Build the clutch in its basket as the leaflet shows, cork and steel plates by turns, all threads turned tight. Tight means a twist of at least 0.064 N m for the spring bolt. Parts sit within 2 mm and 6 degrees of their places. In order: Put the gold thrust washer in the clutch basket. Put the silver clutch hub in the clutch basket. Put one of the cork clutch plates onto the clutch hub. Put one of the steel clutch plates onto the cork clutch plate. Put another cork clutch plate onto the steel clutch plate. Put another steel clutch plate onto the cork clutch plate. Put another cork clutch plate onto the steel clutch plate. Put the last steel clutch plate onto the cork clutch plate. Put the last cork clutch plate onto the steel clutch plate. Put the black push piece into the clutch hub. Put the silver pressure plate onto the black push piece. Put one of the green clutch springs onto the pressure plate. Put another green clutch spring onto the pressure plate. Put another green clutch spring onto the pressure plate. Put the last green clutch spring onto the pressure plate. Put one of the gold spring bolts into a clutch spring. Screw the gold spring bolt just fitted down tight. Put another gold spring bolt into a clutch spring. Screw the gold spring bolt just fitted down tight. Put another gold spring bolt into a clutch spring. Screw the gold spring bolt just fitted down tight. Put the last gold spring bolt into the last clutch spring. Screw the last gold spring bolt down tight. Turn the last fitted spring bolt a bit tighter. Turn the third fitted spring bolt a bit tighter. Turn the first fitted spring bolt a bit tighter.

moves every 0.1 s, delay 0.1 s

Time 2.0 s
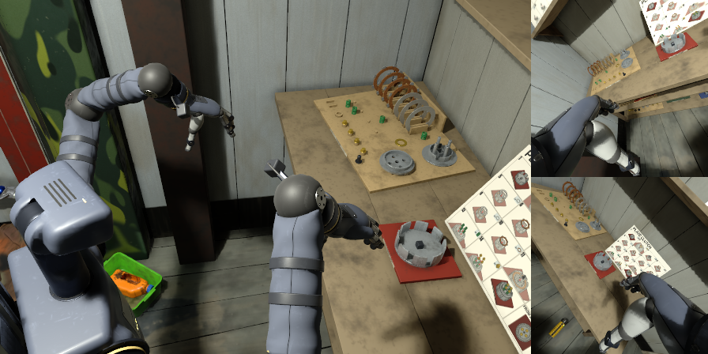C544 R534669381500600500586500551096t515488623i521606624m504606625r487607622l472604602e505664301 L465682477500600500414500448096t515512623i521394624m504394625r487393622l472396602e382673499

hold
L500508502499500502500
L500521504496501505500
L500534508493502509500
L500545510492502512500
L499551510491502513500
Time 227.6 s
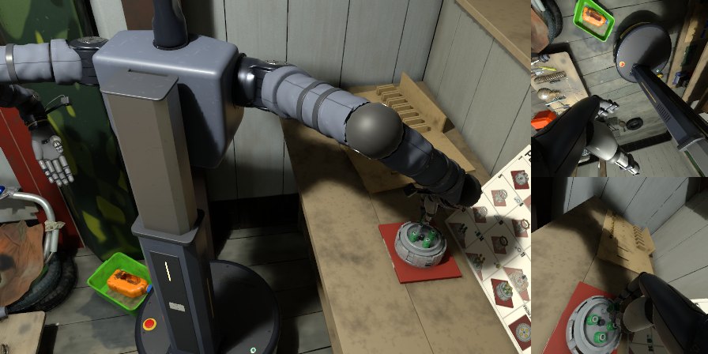C544 R600720448499600500508500600005t517532624i516560625m506545563r490543556l478541551e546620405 L355722496560509421510401496096t515512623i521394624m504394625r487393622l472396602e316634479

R500505501
R499509501500500499500e499508497
R499509501
R500508500
R500509500t500511497
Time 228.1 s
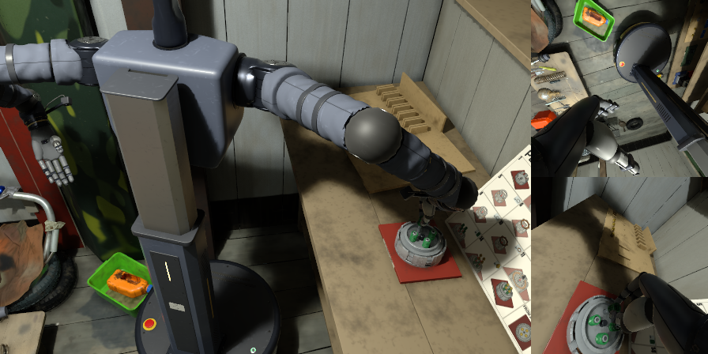C544 R600724448500600500508500600005t517532624i516560625m506545563r490543556l478541551e546624404 L355722496560509421510401496096t515512623i521394624m504394625r487393622l472396602e316634479

R500511500
R500512500
R500512500
R500507500
hold
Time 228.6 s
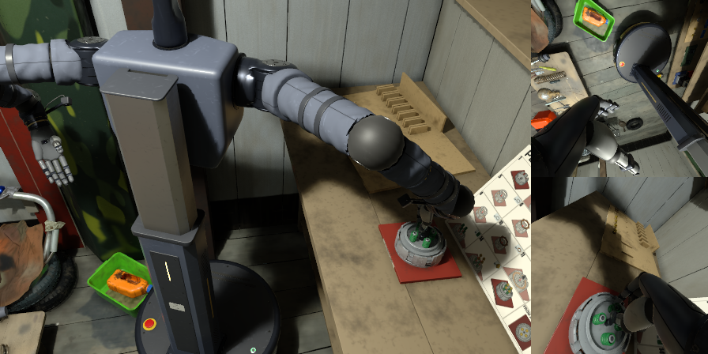C544 R600730448500600500508500600005t515532624i516560625m506545563r490543556l478541551e548627405 L355722496560509421510401496096t515512623i521394624m504394625r487393622l472396602e316634479

hold
Rt502508498i501492498
Rt500503499i500497499
Rt500499500i500501500
Rt500498500i500502500
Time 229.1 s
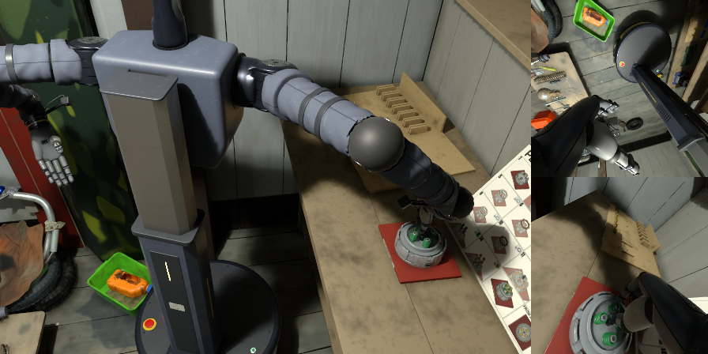C544 R600730448500600500508500600006t516532624i516561626m506545563r490543556l478541551e548627405 L355722496560509421510401496096t515512623i521394624m504394625r487393622l472396602e316634479

Rt500496500i500503500
Rt500495500i500504500
Rt500494500i499506500m500500502r500498504l500499502
Rt500494501i499505500m500499507r500499504l501498505
Rt499494501m500499505r500498507l500499504
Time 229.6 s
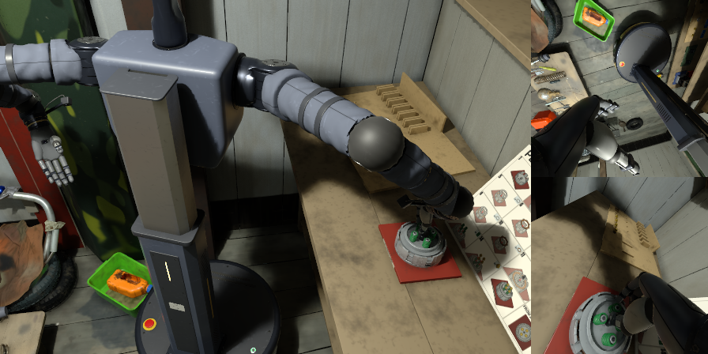C544 R600730448500600500508500600011t516529624i516567626m506544566r490541559l478540554e548627405 L355722496560509421510401496096t515512623i521394624m504394625r487393622l472396602e316634479

Rt499493501i499500500
R500499499t499493501m500499504r500500503l500500502
R500492499t499493501r500500502
R500483498t499493501r500500502l501500502
R500478500t500501500m500500502r500500502
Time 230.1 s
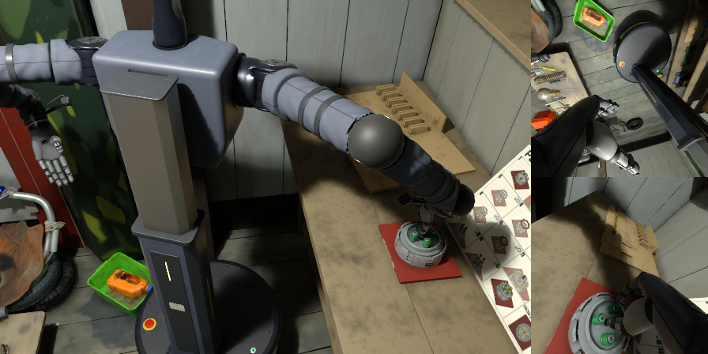C544 R600726448500600500508500600017t514523625i515568626m506542572r490540564l478540557e547624405 L355722496560509421510401496096t515512623i521394624m504394625r487393622l472396602e316634479

R500478501t500504500m500501502l500500502
R500487501
R500496500t500502500l500499501
Rm500501501
hold
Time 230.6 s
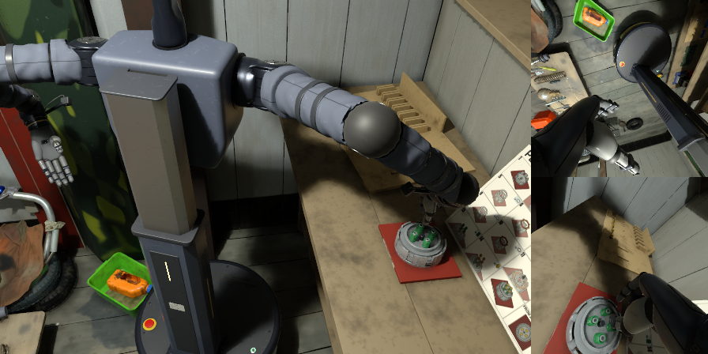C544 R600720448500600500508500600014t515526625i515568626m506543574r490540566l478539559e545620405 L355722496560509421510401496096t515512623i521394624m504394625r487393622l472396602e316634479

R500500502t500501500i500498500l501500500
R498500509500496500500t501506499i501493499m500500499r500500499l501500499
R495501518500491500500t500501500i500498500m499500500r500500501l501500500e508503504
R493502528500487500500t500501500r500500501e512502507
R492502535500484500500t500499500m500500501e517501511
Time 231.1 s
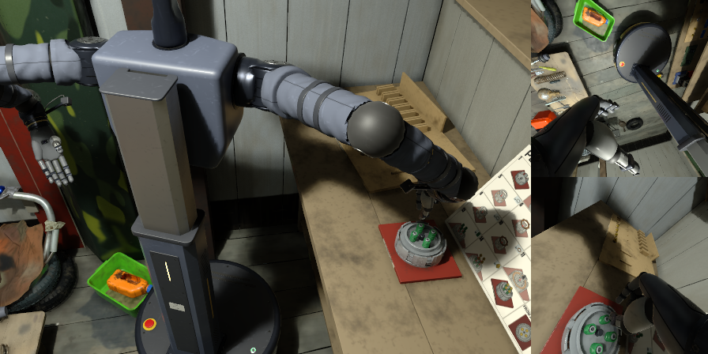C544 R598720455501600500496500600010t515529624i515564626m506544574r490540566l479539559e549621407 L355722496560509421510401496096t515512623i521394624m504394625r487393622l472396602e316634479

R491503537500483501500e520501514
R491502538500483501500e522503516
R491502538500482500500
R490502537500482500500
R490502537500482500500
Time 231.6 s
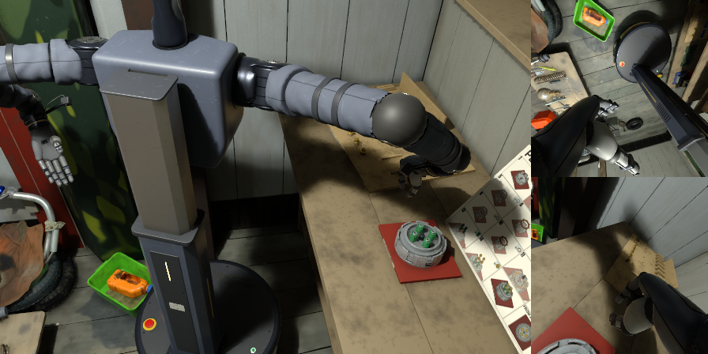C544 R593722476500600500462500593011t515529624i515565626m506544574r490540566l479539559e561622416 L355722496560509421510401496096t515512623i521394624m504394625r487393622l472396602e316634479

R491503538500482500500
R491503538500483500500
R490502538500483500500e520512522
R490502538501482500500
R491502538501482500500
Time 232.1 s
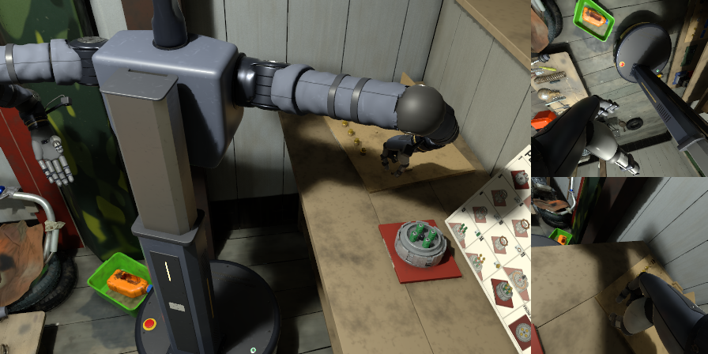C544 R587723498500600500433500574011t515529624i515565626m506544574r490540566l479539559e573627429 L355722496560509421510401496096t515512623i521394624m504394625r487393622l472396602e316634479

R491502537500483500500
R491502538500483500500
R491502538500482500500
R490502537500482500500
R490502537500483500500
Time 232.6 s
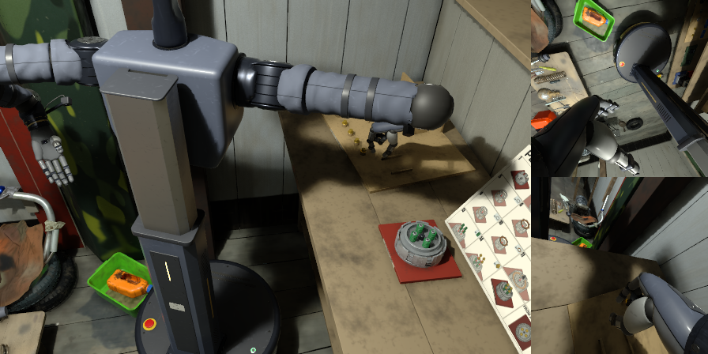C544 R583724516500600500413500550011t515529624i515565626m506544574r490540566l479539559e581635443 L355722496560509421510401496096t515512623i521394624m504394625r487393622l472396602e316634479

R491502538500483500500
R491502537500483500500
R491504534500484500500
R494509524500489500500
R496513513500494500500
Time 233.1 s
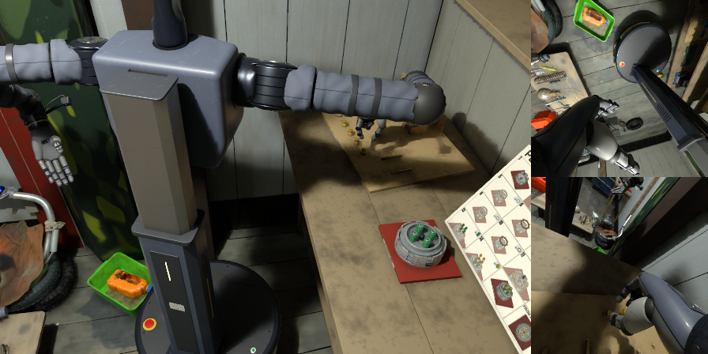C544 R578726536499600500402500521011t515529624i515565626m506544574r490540566l479539559e586647463 L355722496560509421510401496096t515512623i521394624m504394625r487393622l472396602e316634479

R498509504
hold
hold
R500500500
R500501501
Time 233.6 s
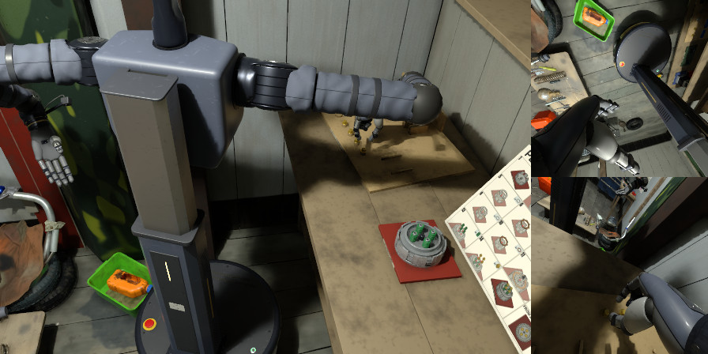C544 R577729538500600500402500518011t515529624i515565626m506544574r490540566l479539559e587650468 L355722496560509421510401496096t515512623i521394624m504394625r487393622l472396602e316634479

R501508500
R501515500500501499500
R500519500
R500519500
R500516500501500500500
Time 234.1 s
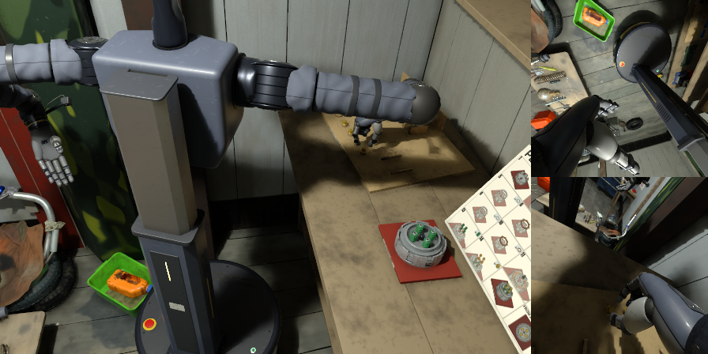C544 R577736538500600499402500519011t515529624i515565626m506544574r490540566l479539559e587652470 L355722496560509421510401496096t515512623i521394624m504394625r487393622l472396602e316634479

R500512500
R500506500
R500502500
hold
hold
Rt500504500i501495500
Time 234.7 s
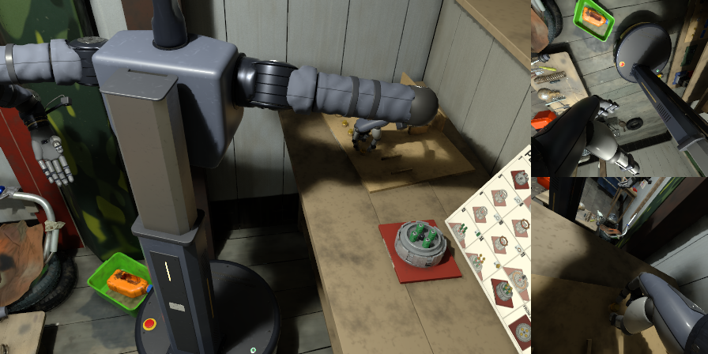C544 R577740538500600500402500518011t515529624i515565626m506544574r490540566l479539559e586654472 L355722496560509421510401496096t515512623i521394624m504394625r487393622l472396602e316634479

Ri501494500
Rt500504500i501494500
Rt500504500i500494500
Rt500504500i500499499
Rt500501499i500496498
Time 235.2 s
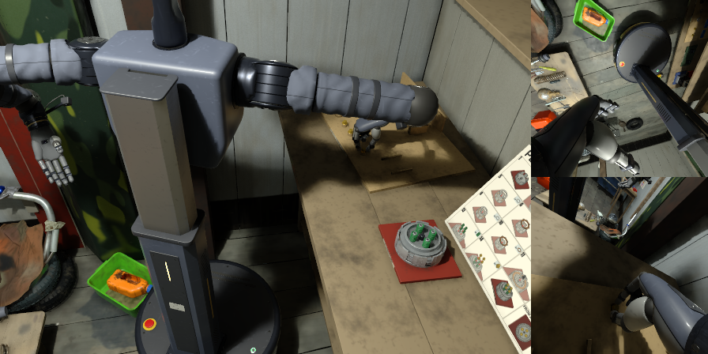C544 R577740538500600500402500518003t515533625i516559626m506544574r490540566l479539559e586654471 L355722496560509421510401496096t515512623i521394624m504394625r487393622l472396602e316634479

Rt500505498i501492497m500500498r500500498l500500499
Rt500506498i501492498m500500497r500500497l500500498
R500499500t500507498i501492498m500500497r500500497l500500497
R500491500t501508498m500500497r500500497
R501484500t501510497i501491497m500500497r500500497l501501498
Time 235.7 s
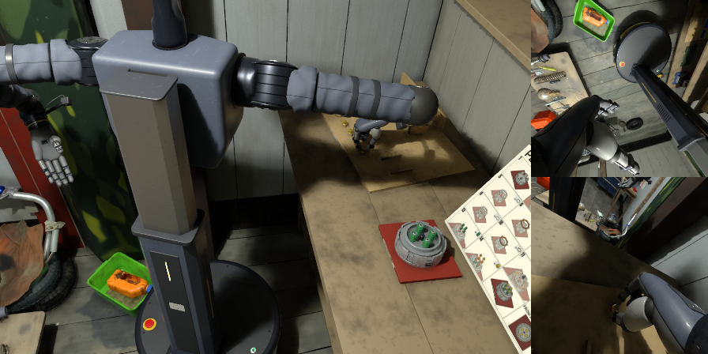C544 R577739538500600500402500518001t515534624i516557625m506544571r490540563l479539557e586653471 L355722496560509421510401496096t515512623i521394624m504394625r487393622l472396602e316634479

R501481500t501511497i502489496m500500497r500500497l501501498
R499481500m500500497r500500497l501501498
R500488500
Rm500500497r500501497l500500498
R500500500
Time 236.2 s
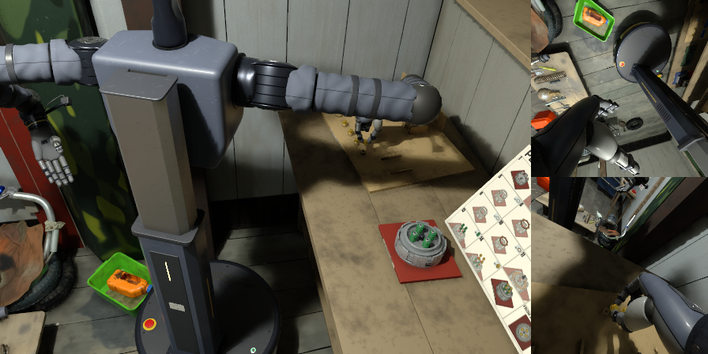C544 R578732538500600500402500519001t515534624i516556625m506544567r490540559l479540554e587651468 L355722496560509421510401496096t515512623i521394624m504394625r487393622l472396602e316634479

Rm500500497r500501498l500501498
R500500498500499500500
R501498489500496500500
R503496477500491500500t502511497m500501498r500501499l500501499
R506494466500487500500
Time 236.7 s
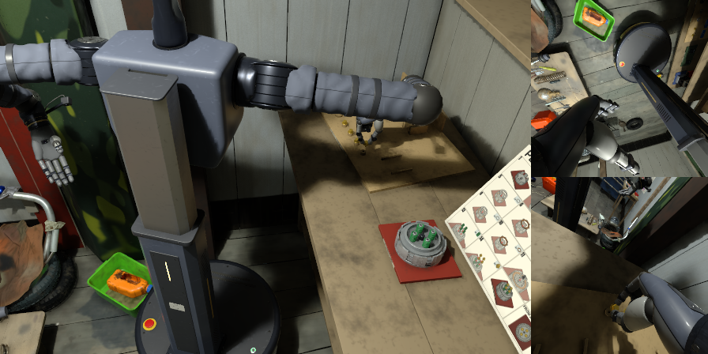C544 R578731535500600500401500514001t515534624i516556625m507544564r490541557l479541552e587650467 L355722496560509421510401497096t515512623i521394624m504394625r487393622l472396602e316634479

R507493459499484500500
R508493456499482500500
R508493455500482500500
R508492455500482500500
R507492455499482500500
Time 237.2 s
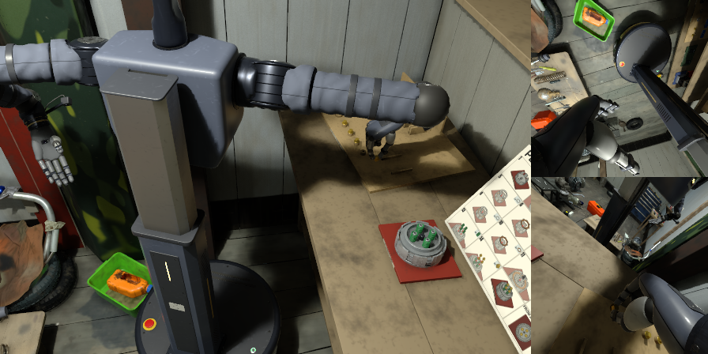C544 R583727509501600501402501478001t515534624i516556625m507545563r490542556l478542551e585641453 L355722496560509421510401496096t515512623i521394624m504394625r487393622l472396602e316634479

R507492455499482500500e494488478
R508492455499482501500e492489477
R508492455499482501500
R508493454499482500500
R507493455499482500500
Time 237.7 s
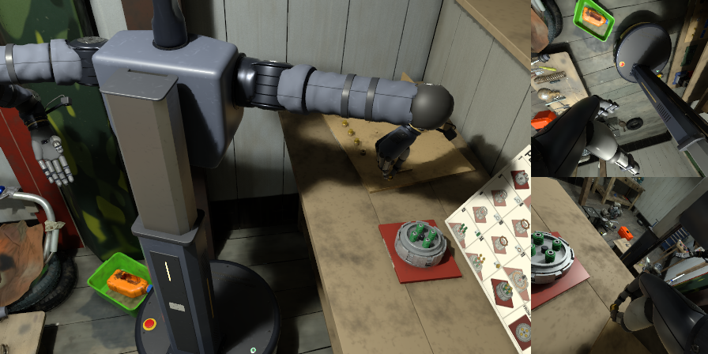C544 R587722484500600500416500446001t515534624i516556625m507545563r490542556l478542551e580632440 L355722496560509421510401496096t515512623i521394624m504394625r487393622l472396602e316634479

R507492455500482500500
R508492455500482500500e485482478
R508492455499482500500e484484478
R508492455499482500500
R508492456499482500500
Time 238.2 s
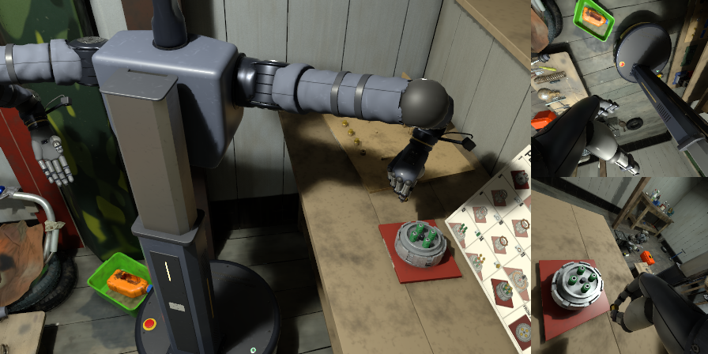C544 R591718458500600500440500420001t515534624i516556625m507545563r490542556l478542551e571622428 L355722496560509421510401496096t515512623i521394624m504394625r487393622l472396602e316634479

R507493457499482500500
R506496460500484500500
R504505473500489499500e490494491
R503513486500494499500
R502511495
